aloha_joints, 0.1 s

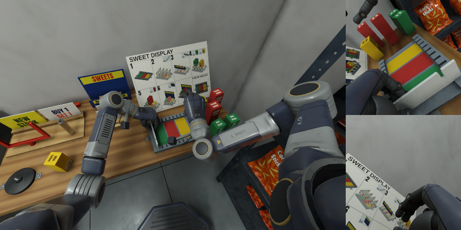R joints 38 79 -134 115 -38 -95 122, 520 -131 180, 87 0 -50, 50 0 87, 13, tips 15 32 125, 24 61 125, 7 61 125, -10 41 66, -22 39 59. L joints 6 35 -21 73 50 -90 -59, 502 25 27, -6 -7 -100, -15 99 -6, 0, tips 16 -39 124, 24 -53 125, 7 -54 125, -10 -43 56, -22 -42 51. Torso joints 540. Base. Camera 107 -12 615, 61 -10 -78, -16 -99 0
[0.098, 0.620, -0.370, 1.267, 0.879, -1.568, -1.035, 0.00, 0.016, -0.039, 0.124, 0.024, -0.053, 0.125, 0.007, -0.054, 0.125, -0.010, -0.043, 0.056, -0.022, -0.042, 0.051, 0.664, 1.380, -2.335, 2.008, -0.669, -1.658, 2.132, 0.14, 0.015, 0.032, 0.125, 0.024, 0.061, 0.125, 0.007, 0.061, 0.125, -0.010, 0.041, 0.066, -0.022, 0.039, 0.059, 0.540, 0.000, 0.000, 0.000]

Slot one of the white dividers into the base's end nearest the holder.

[0.097, 0.620, -0.370, 1.270, 0.878, -1.570, -1.033, 0.00, 0.015, -0.039, 0.124, 0.024, -0.052, 0.125, 0.007, -0.053, 0.125, -0.010, -0.043, 0.056, -0.021, -0.041, 0.052, 0.664, 1.381, -2.334, 2.008, -0.668, -1.657, 2.132, 0.14, 0.015, 0.033, 0.125, 0.024, 0.060, 0.126, 0.007, 0.061, 0.125, -0.010, 0.041, 0.065, -0.021, 0.039, 0.059, 0.540, 0.000, 0.000, 0.000]
